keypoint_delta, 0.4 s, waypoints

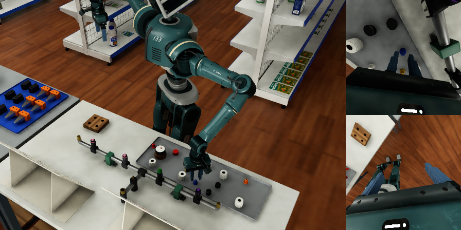R -381 901 1747, 0 100 0, -44 0 90, 110. L 116 1234 1028, 0 100 0, -97 0 -24, 26. Base. Camera 2127, 1 65 76, 100 -1 0

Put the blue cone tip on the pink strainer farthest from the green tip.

R500500500 L500526502 B500500500
